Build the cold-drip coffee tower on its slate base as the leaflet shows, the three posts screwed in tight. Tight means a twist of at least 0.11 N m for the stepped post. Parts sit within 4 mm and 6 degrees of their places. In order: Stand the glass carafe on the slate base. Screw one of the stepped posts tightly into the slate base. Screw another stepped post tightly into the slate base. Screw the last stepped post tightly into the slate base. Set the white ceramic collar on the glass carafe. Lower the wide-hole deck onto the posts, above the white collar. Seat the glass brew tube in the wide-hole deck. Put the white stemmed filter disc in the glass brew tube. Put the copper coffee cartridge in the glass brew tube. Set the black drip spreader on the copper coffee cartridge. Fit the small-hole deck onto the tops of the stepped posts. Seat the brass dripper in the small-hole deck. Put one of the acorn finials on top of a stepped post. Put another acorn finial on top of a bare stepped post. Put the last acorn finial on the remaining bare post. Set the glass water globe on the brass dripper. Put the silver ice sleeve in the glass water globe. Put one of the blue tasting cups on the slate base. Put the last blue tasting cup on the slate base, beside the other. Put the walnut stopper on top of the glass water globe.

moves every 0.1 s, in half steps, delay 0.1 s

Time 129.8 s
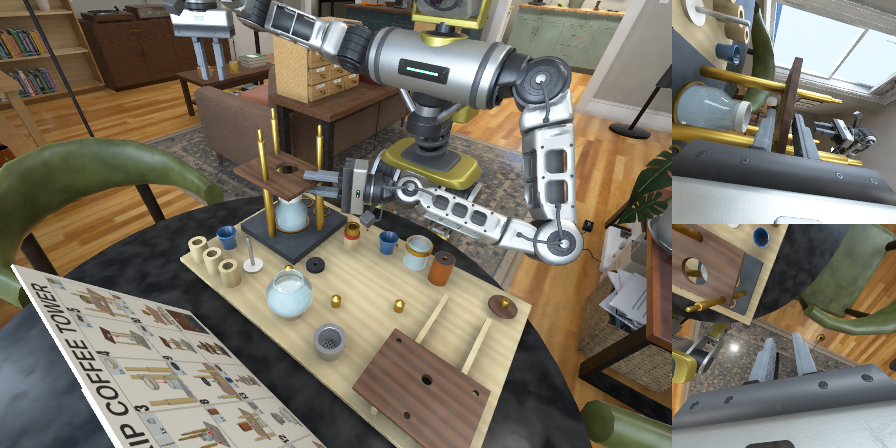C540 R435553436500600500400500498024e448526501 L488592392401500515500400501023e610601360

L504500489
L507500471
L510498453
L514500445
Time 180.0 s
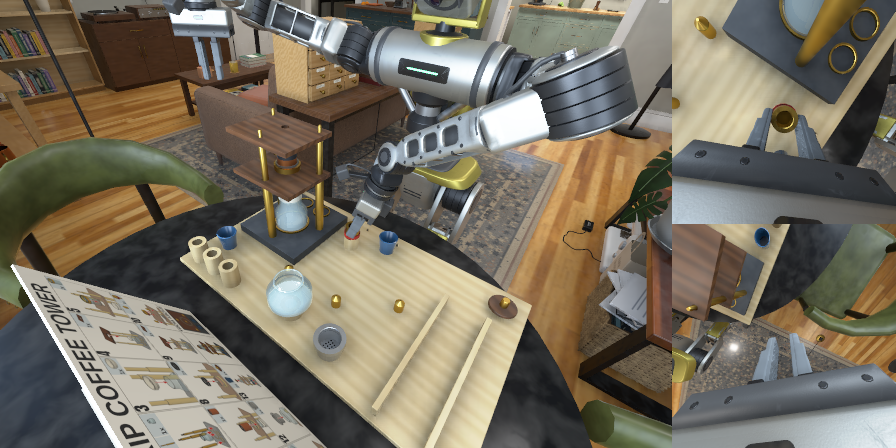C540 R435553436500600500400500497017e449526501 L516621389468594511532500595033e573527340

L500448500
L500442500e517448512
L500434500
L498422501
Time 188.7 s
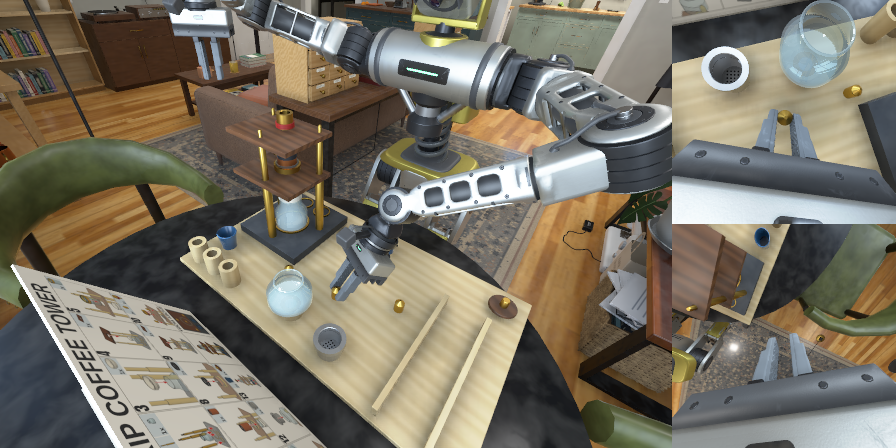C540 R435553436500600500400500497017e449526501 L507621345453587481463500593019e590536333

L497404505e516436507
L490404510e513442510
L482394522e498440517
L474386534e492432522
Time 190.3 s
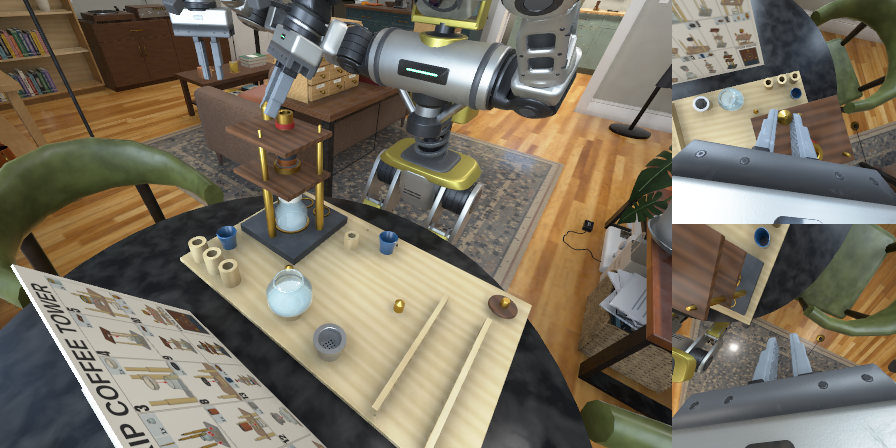C540 R435553436500600500400500497017e449526501 L470553388455587480461501592019e559500364

L480530519501506502500
L492524506
L498512501
hold
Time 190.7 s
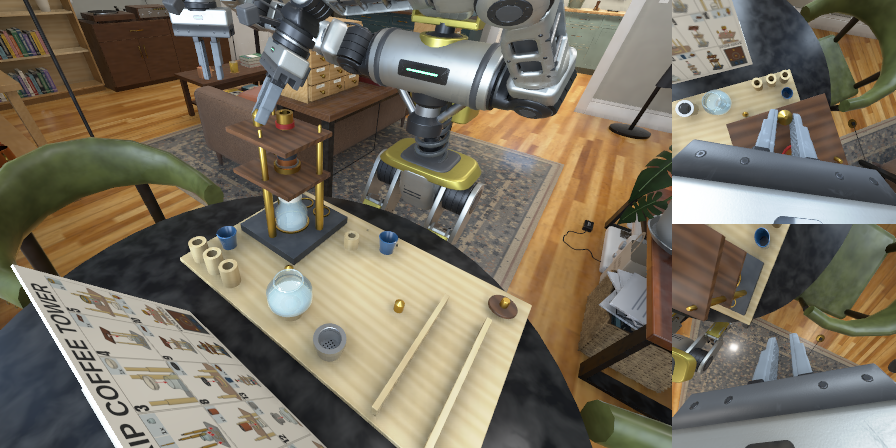C540 R435553436500600500400500497017e449526501 L467558390453587482463500593019e556502366

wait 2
L502502499
L502506499
L502510499
L500512500
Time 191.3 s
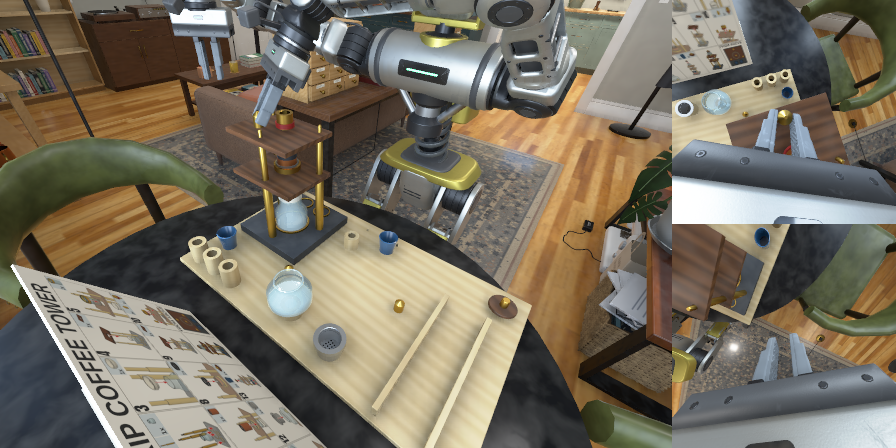C540 R435553436500600500400500497017e449526501 L468559390453587482463500593019e556503365

L500514500
L500516500
L500516500
L500516500
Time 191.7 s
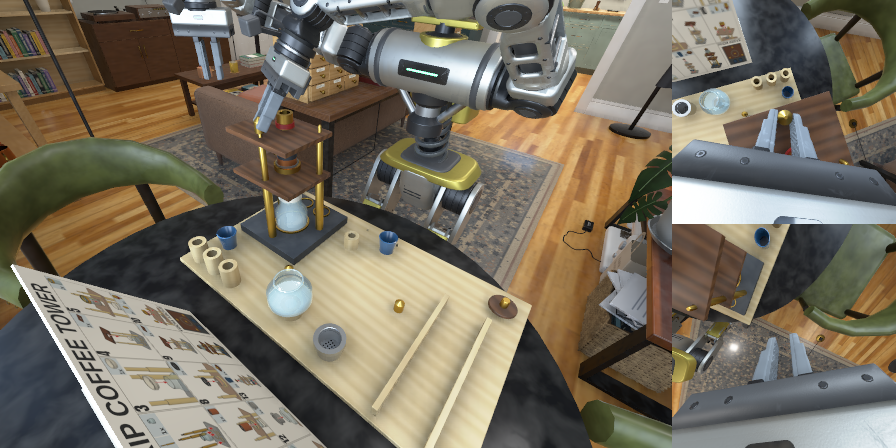C540 R435553436500600500400500497017e449526501 L468562390453587482463500593019e555504365

L500510500
hold
hold
L500502500499500498514
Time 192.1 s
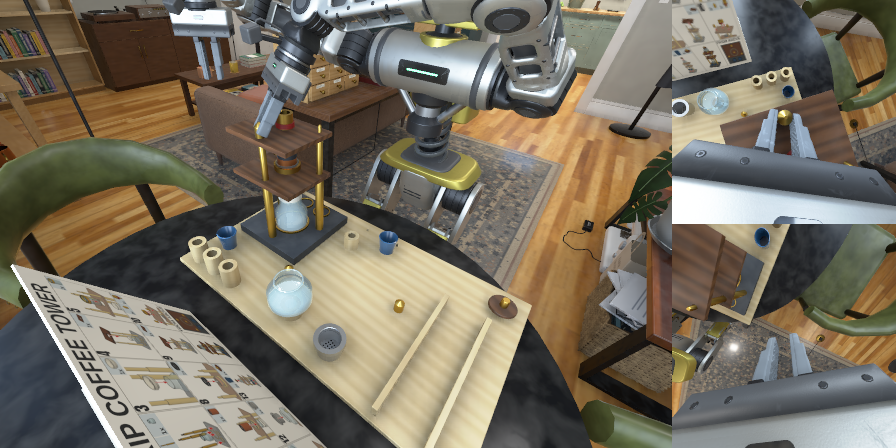C540 R435553436500600500400500497017e449526501 L468564390453586482463500593019e555504365

L500502500499500498511
L500500500
hold
L503488500
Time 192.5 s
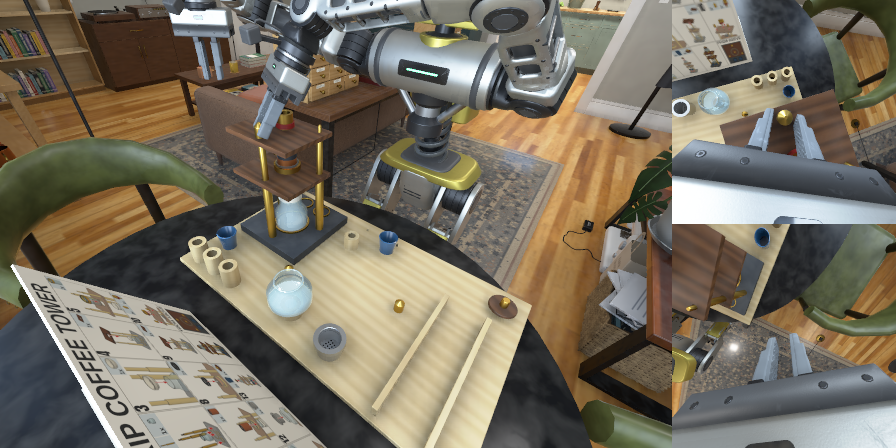C540 R435553436500600500400500497017e449526501 L468564390454587481463501593030e555504365

L507470502e511482504
L511460504e517476504
L513458503
L518464490502500496500
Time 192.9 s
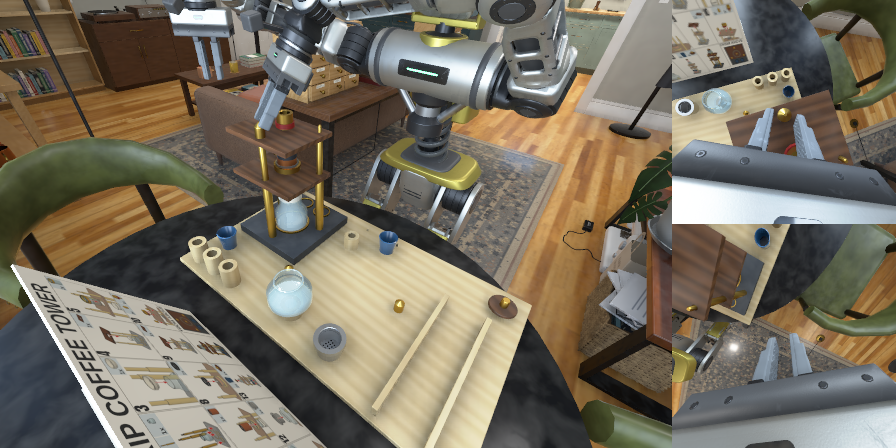C540 R435553436500600500400500497017e449526501 L470558391454587481463501593030e557500366

L528472471504498489500
L542484444508494478500
L558496419513490466500
L566514404521482457505
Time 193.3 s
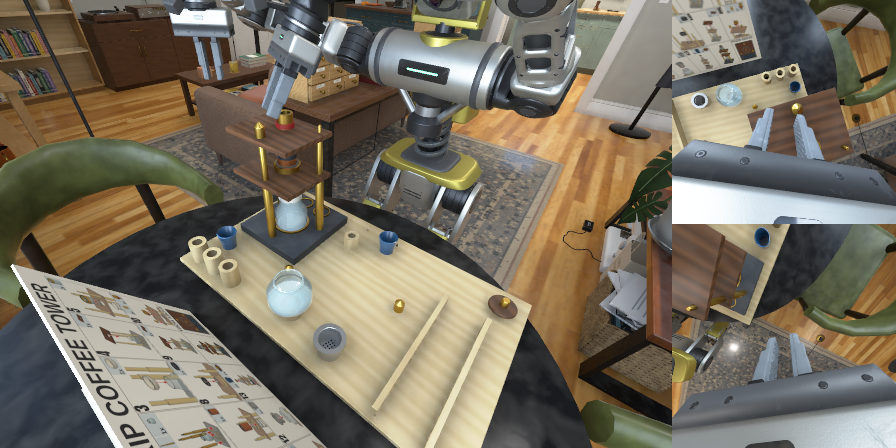C540 R435553436500600500400500497017e449526501 L477553382465592484460501592030e562501360

L565536400526472450500
L553562413531462449500
L534584431535452451500
L513602453537442457500
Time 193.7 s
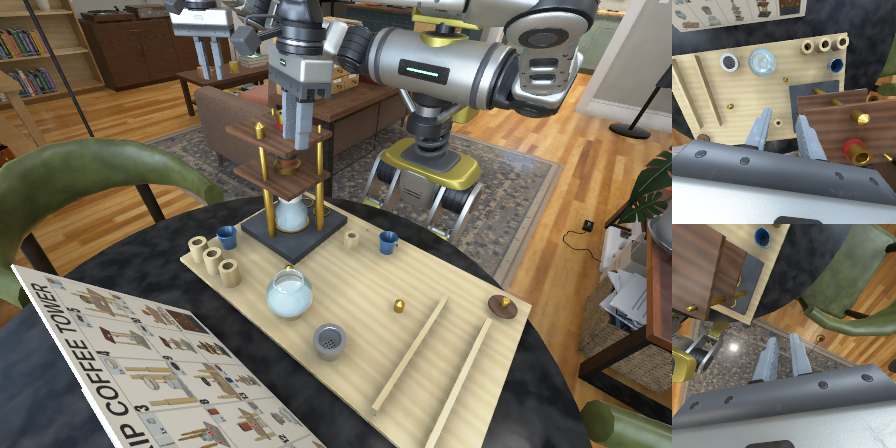C540 R435553436500600500400500497017e449526501 L489562363501600501441500581035e559512354

L497614471534438462500
L487620487528438471500
L476624499523438481500
L471626506514440489500
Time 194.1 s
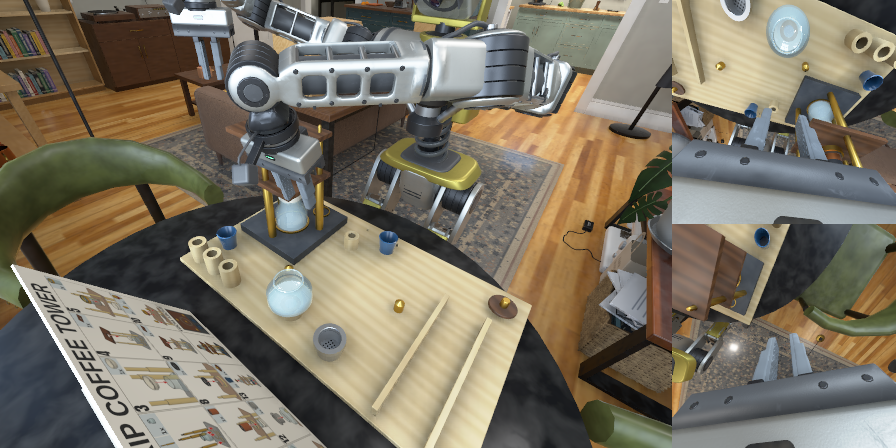C540 R435553436500600500400500497017e449526501 L488586358518593530411502546035e548534357

L469626513503442497500
L471618516485450504500
L478606518471460509500
L484584518466474510500
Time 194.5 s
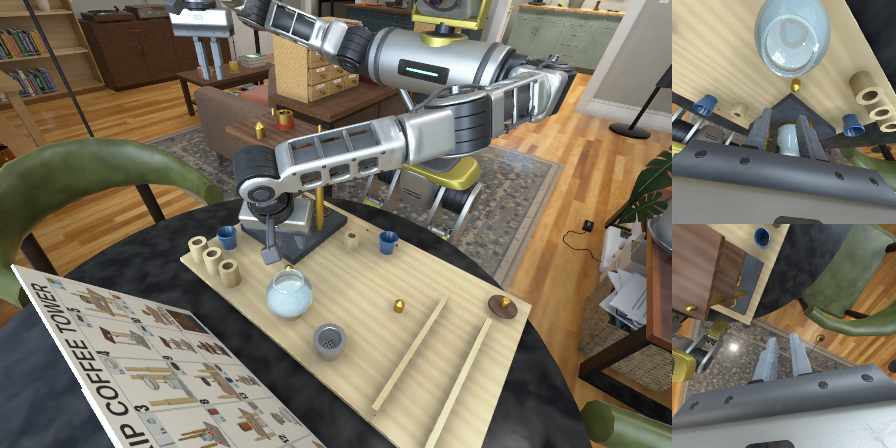C540 R435553435500600500400500497017e449526501 L482613361507594534400504508035e548545355

L492560512472486507500
L496534508483494504500e495490504
L500514503
L500502500
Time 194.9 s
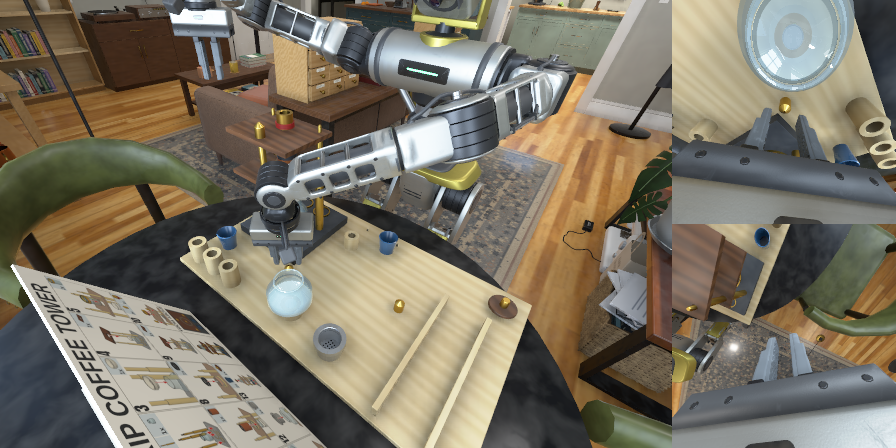C540 R435553436500600500400500497017e449526501 L481624363500598517400501498035e548544355

hold
hold
L498520501500498500500
L497542503501498502500
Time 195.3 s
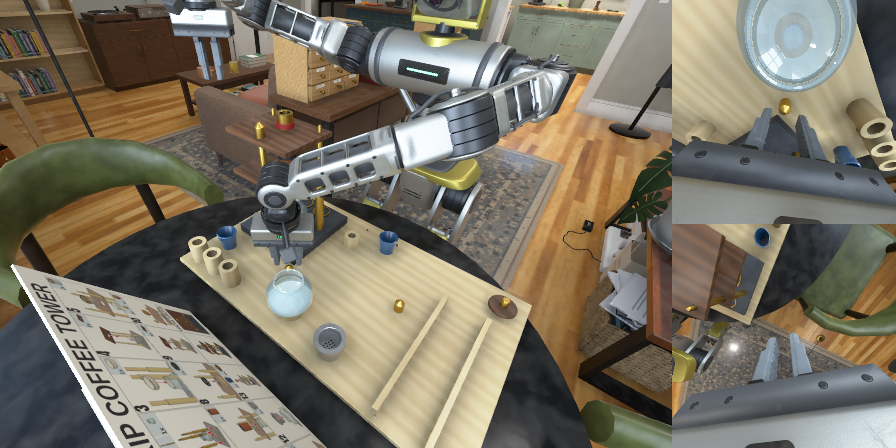C540 R435553436500600500400500497017e449526501 L481626363500598517400500498035e548545356

L498548504
L500540503
L501524504
hold
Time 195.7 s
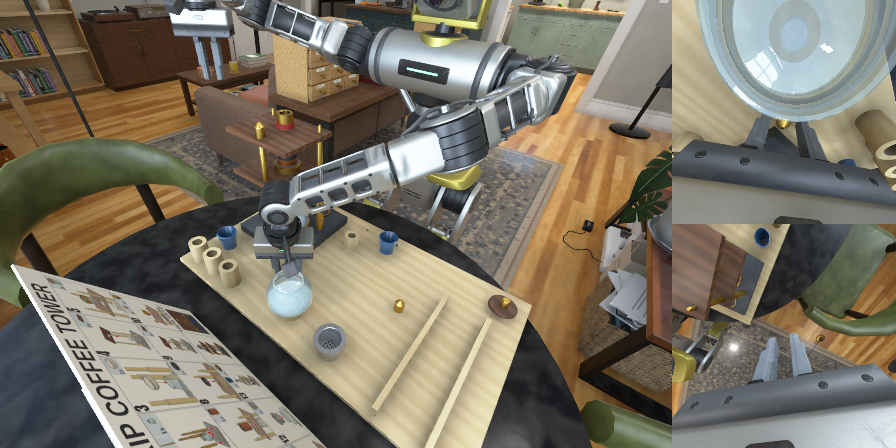C540 R435553436500600500400500497017e449526501 L480634364499598518400500497035e547551357

L500500500
hold
L500500500500500500478
hold
L500500500
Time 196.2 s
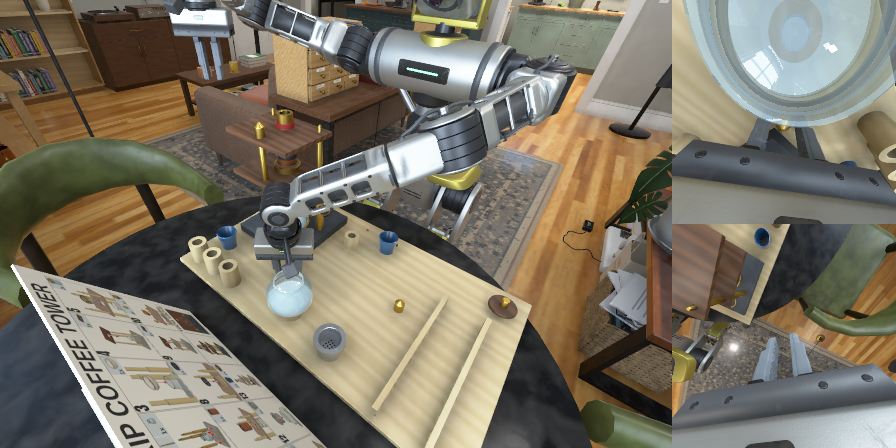C540 R435553436500600500400500497017e449526501 L481634364499598518400500497019e547551357

hold
L500498500
L500484500
L502466496500498500490
L511446488
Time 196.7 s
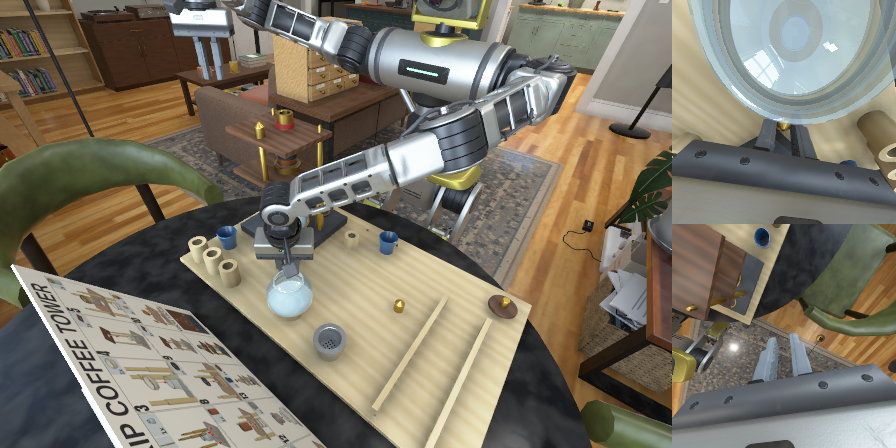C540 R435553436500600500400500497017e449526501 L480632364499598518400500497019e547548356

L519430482500496500500
L525416477500494500500
L532408479
L539394484
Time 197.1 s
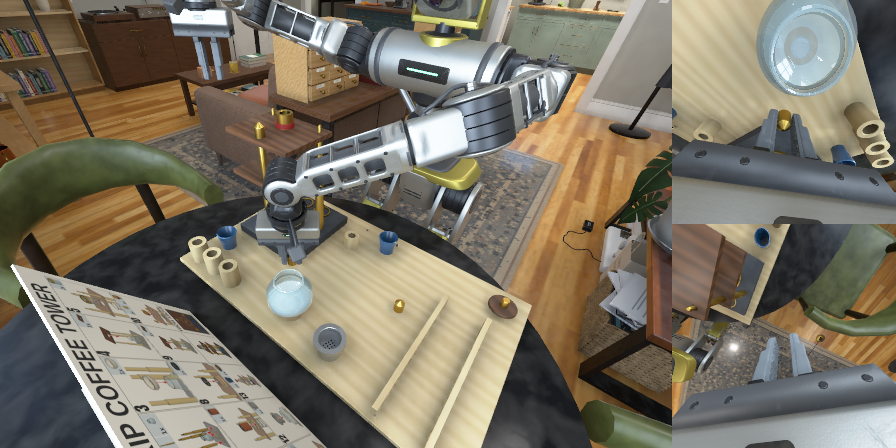C540 R435553436500600500400500497017e449526501 L485616360498598517400499494019e555535349

L542380491502502499500
L543372508500508497500
L543370527499514498500
L541374547500520500500
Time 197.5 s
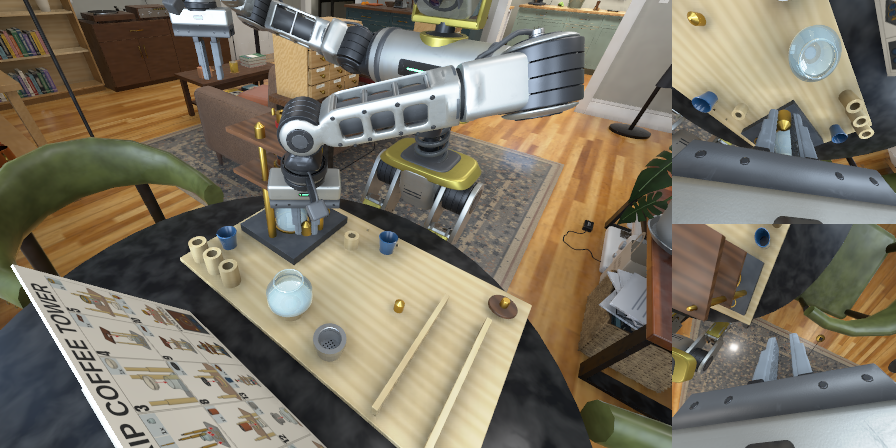C540 R435553436500600500400500497017e449526501 L494591360499599517400500497019e566519346

L538378559502526499500e530430517
L530386574502532499500
L520396590502536499500
L503416604500540497500
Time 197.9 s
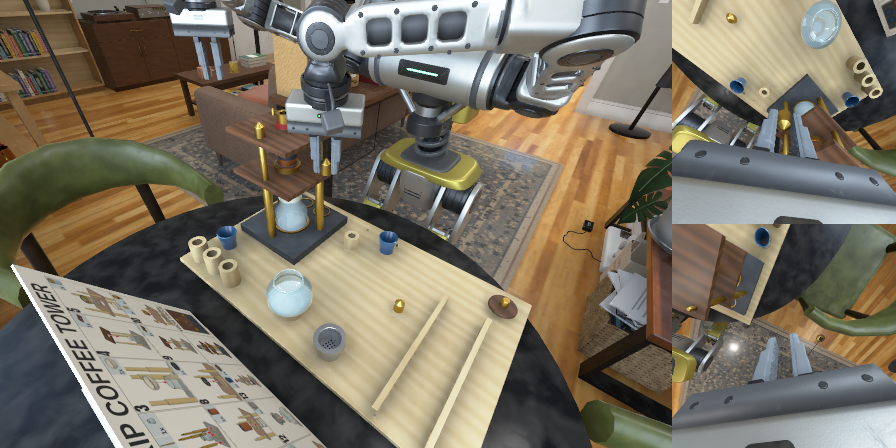C540 R435553436500600500400500497017e449526501 L501565373502599517402499517019e570506351

L487440610500540497500
L474474597502536499500
L470502574501526502500
L480520542501514502500
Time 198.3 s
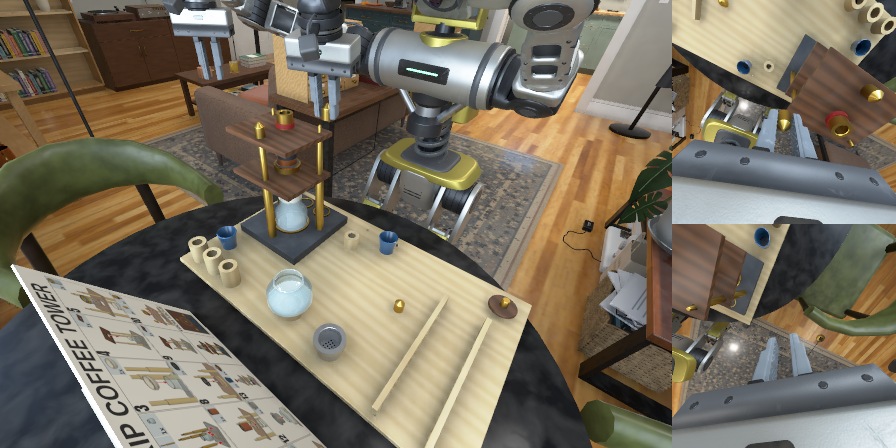C540 R435553436500600500400500497017e448526501 L498555394508598515410501543019e560503361

L490526516500506500500
L497518503
hold
L500500500
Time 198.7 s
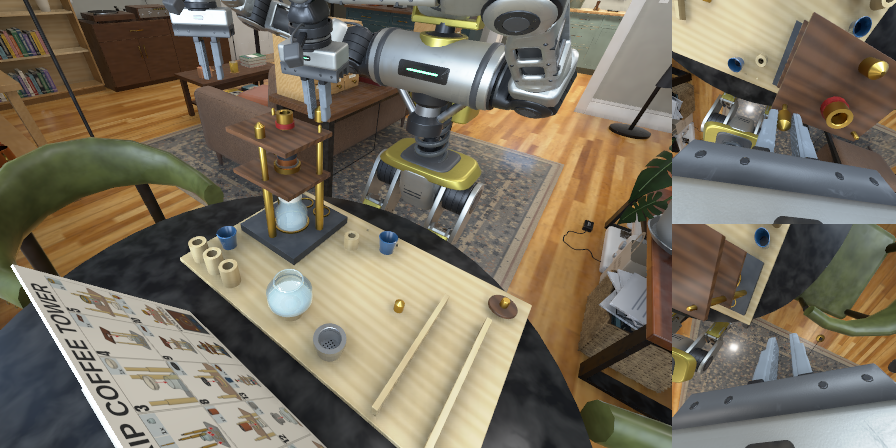C540 R435553436500600500400500497017e449526501 L496559398509598515412501547019e557504362

L500500500
hold
L500502500501500502500
L501506502
L501510502
L500512500
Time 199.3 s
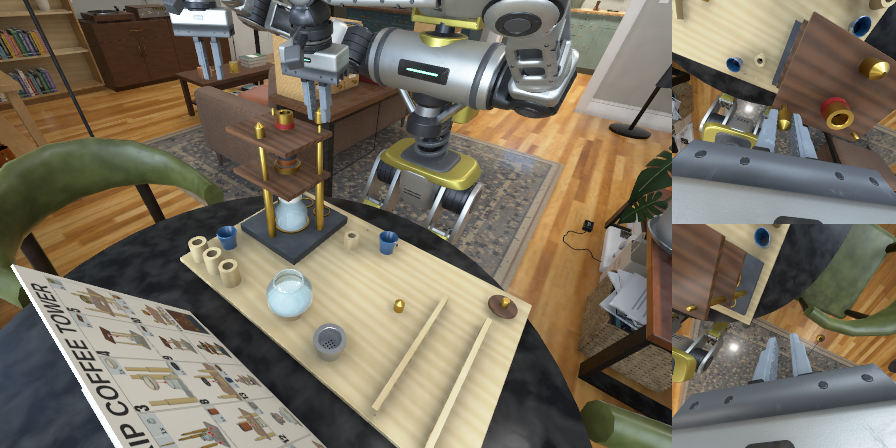C540 R435553436500600500400500497017e449526501 L496560399508598516412500547019e558505361

L500514500
L502516499
L500516500
L500516500
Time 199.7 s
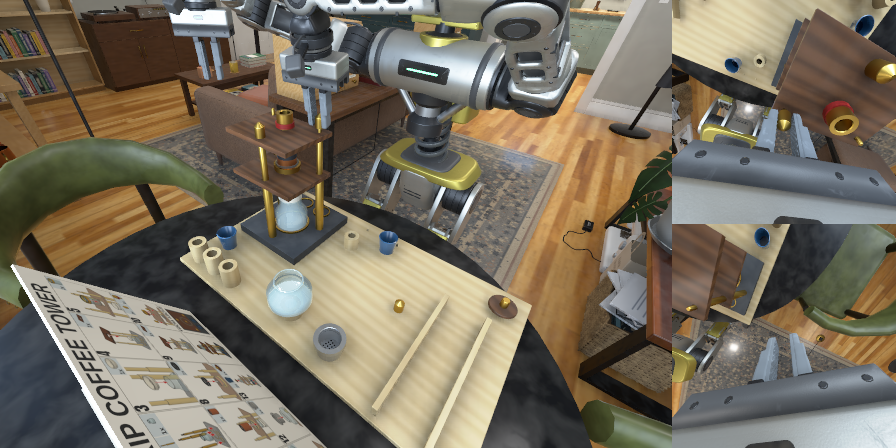C540 R435553436500600500400500497017e449526501 L496563398508598516412500547019e557506360

hold
hold
L500502500500500500514
L500502500500500500511
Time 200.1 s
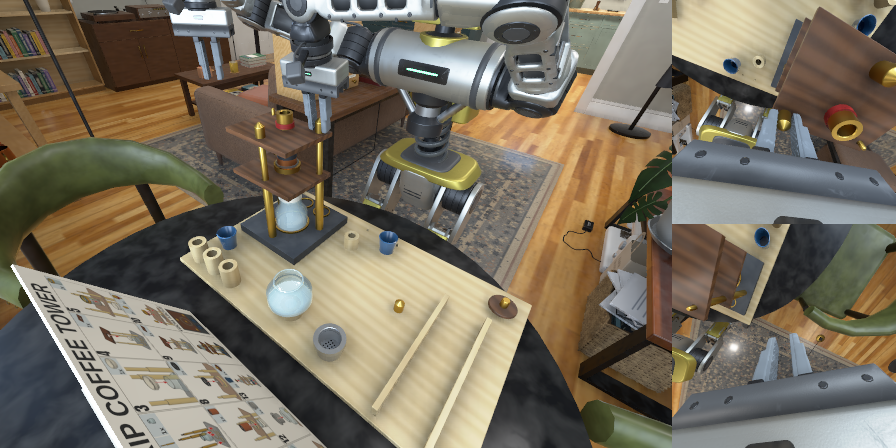C540 R435553436500600500400500497017e449526501 L496565398508598516412500547019e557506360

hold
hold
L500496500
L499480498
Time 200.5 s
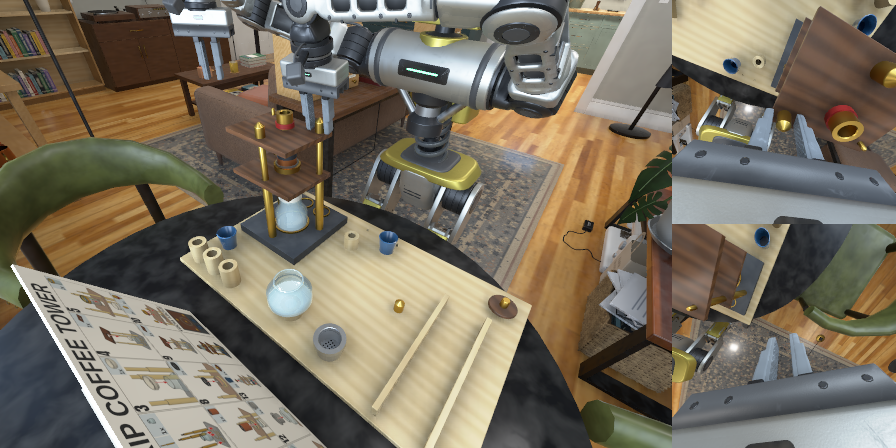C540 R435553436500600500400500497017e449526501 L496565398508598516412500547030e557506360

L499462496
L499450493498502501500
L504448489
L518458472493508504500
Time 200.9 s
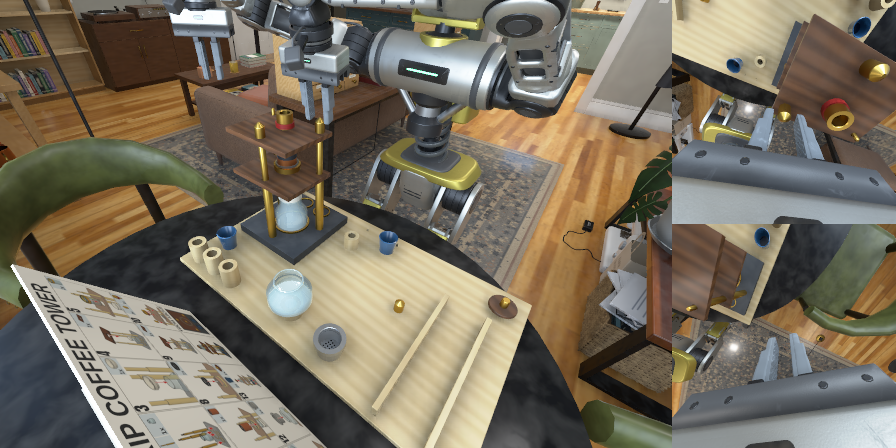C540 R435553436500600500400500497017e449526501 L496557397507599515412499548030e559503361

L535476448486516509505
L554506427482528512500
L565534415479536515500e583496447
L566564417479544515500
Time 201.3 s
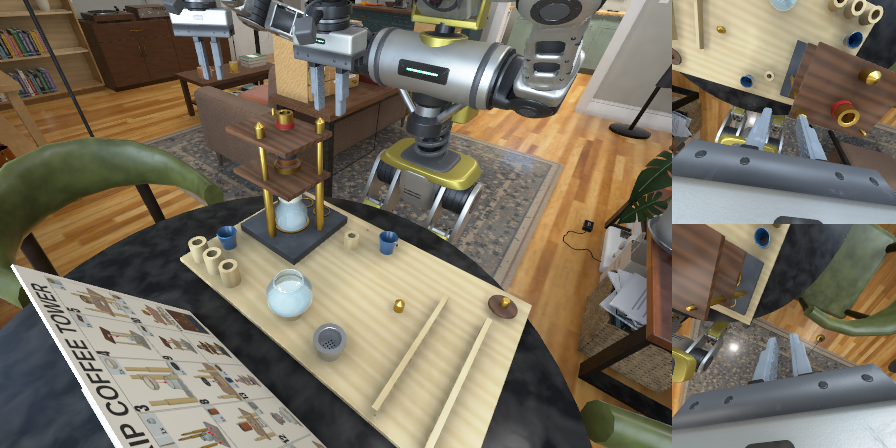C540 R435553436500600500400500497017e449526501 L505554385502600504421499561035e572501353

L564584427481546515500
L560596435486546517500
L557600437488544517500
L557602440488538517500
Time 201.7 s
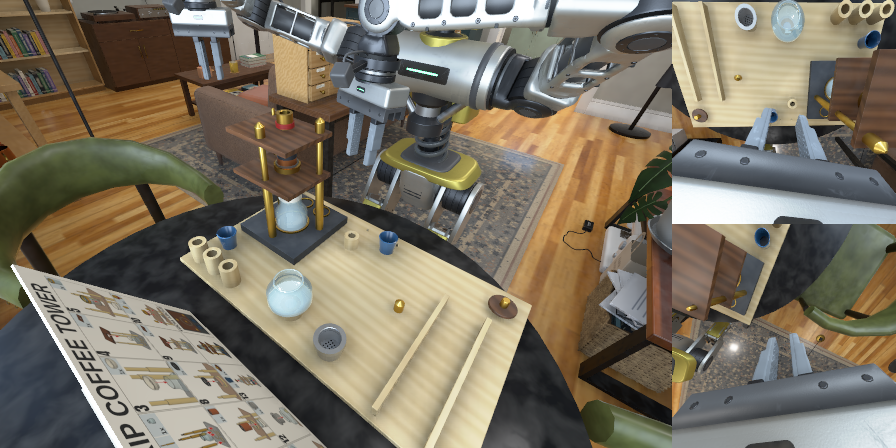C540 R435553436500600500400500497017e449526501 L518573370488599493445500584035e591510341

L558600442488532520500
L560596440491528523500
L561594439492526525500e620572489
L558596439490522526500
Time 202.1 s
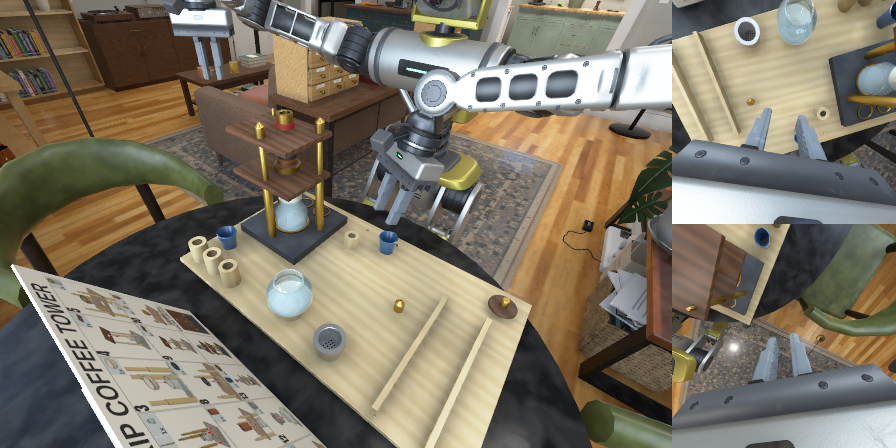C540 R435553436500600500400500497017e449526501 L531594357471595490467499594035e614525335

L554596443492518525500
L543594452494514521500e586578520
L528588459496510517500e555564517
L511572475496504511500e519540505
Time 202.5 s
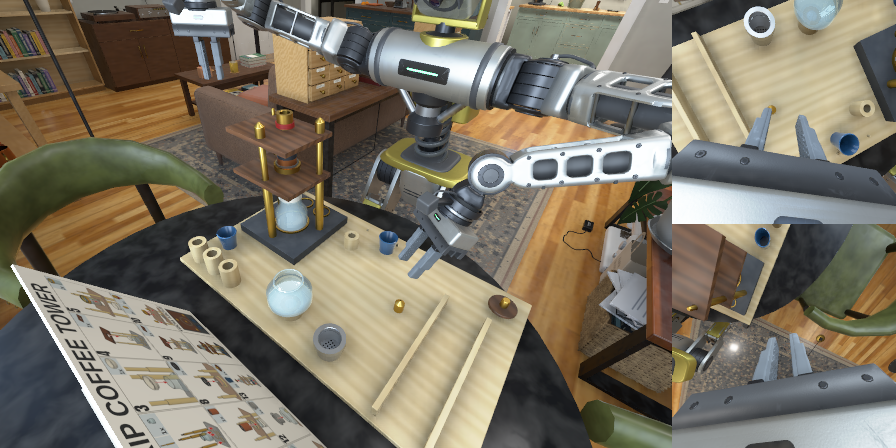C540 R435553436500600500400500497017e449526501 L541614346454588491479500598035e633541338

L500550487498502504500
L496524495
L499508498
hold
